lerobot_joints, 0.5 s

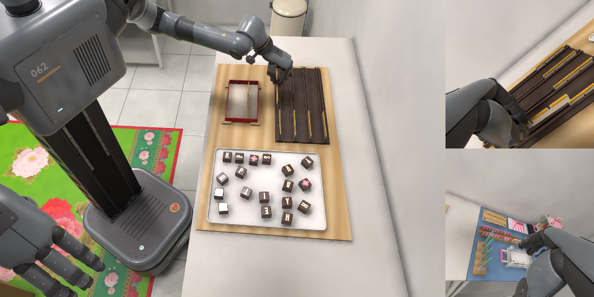R joints 28 76 17 119 -102 102 -148, 461 -258 455, 1 -1 -100, 100 0 1, 96, tips 17 -13 122, 29 106 123, 6 107 125, -18 107 121. L joints -28 38 17 121 23 -64 32, 406 540 90, 0 1 -100, -87 -50 0, 0, tips 17 -38 123, 24 -53 125, 6 -54 124, -13 -42 57. Torso joints 712. Camera 731 -229 890, -34 44 -83, 82 57 -3
{"right_j1.pos": 27.7, "right_j2.pos": 76.3, "right_j3.pos": 17.2, "right_j4.pos": 118.9, "right_j5.pos": -102.0, "right_j6.pos": 102.4, "right_j7.pos": -148.4, "right_grip.pos": 100, "right_thumb_x.pos": 16.8, "right_thumb_y.pos": -12.7, "right_thumb_z.pos": 121.9, "right_index_x.pos": 29.1, "right_index_y.pos": 106.0, "right_index_z.pos": 123.5, "right_middle_x.pos": 5.6, "right_middle_y.pos": 107.0, "right_middle_z.pos": 124.6, "right_ring_x.pos": -18.0, "right_ring_y.pos": 106.8, "right_ring_z.pos": 121.1, "left_j1.pos": -28.5, "left_j2.pos": 38.0, "left_j3.pos": 16.6, "left_j4.pos": 120.9, "left_j5.pos": 22.9, "left_j6.pos": -64.1, "left_j7.pos": 32.3, "left_grip.pos": 0, "left_thumb_x.pos": 16.8, "left_thumb_y.pos": -38.4, "left_thumb_z.pos": 123.0, "left_index_x.pos": 24.0, "left_index_y.pos": -53.1, "left_index_z.pos": 124.8, "left_middle_x.pos": 5.6, "left_middle_y.pos": -53.6, "left_middle_z.pos": 123.8, "left_ring_x.pos": -13.5, "left_ring_y.pos": -42.2, "left_ring_z.pos": 56.9, "t1.pos": 712.0}

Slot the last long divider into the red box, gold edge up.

{"right_j1.pos": 27.5, "right_j2.pos": 76.2, "right_j3.pos": 17.3, "right_j4.pos": 118.8, "right_j5.pos": -102.1, "right_j6.pos": 102.4, "right_j7.pos": -148.4, "right_grip.pos": 100, "right_thumb_x.pos": 16.8, "right_thumb_y.pos": -12.7, "right_thumb_z.pos": 121.9, "right_index_x.pos": 29.1, "right_index_y.pos": 105.9, "right_index_z.pos": 123.5, "right_middle_x.pos": 5.6, "right_middle_y.pos": 107.0, "right_middle_z.pos": 124.6, "right_ring_x.pos": -18.0, "right_ring_y.pos": 106.8, "right_ring_z.pos": 121.1, "left_j1.pos": -46.8, "left_j2.pos": 25.2, "left_j3.pos": 10.0, "left_j4.pos": 138.7, "left_j5.pos": 9.1, "left_j6.pos": -60.4, "left_j7.pos": 34.7, "left_grip.pos": 0, "left_thumb_x.pos": 18.0, "left_thumb_y.pos": -48.8, "left_thumb_z.pos": 119.5, "left_index_x.pos": 23.1, "left_index_y.pos": -45.7, "left_index_z.pos": 122.0, "left_middle_x.pos": 5.6, "left_middle_y.pos": -49.3, "left_middle_z.pos": 121.7, "left_ring_x.pos": -13.3, "left_ring_y.pos": -41.5, "left_ring_z.pos": 57.4, "t1.pos": 712.0}
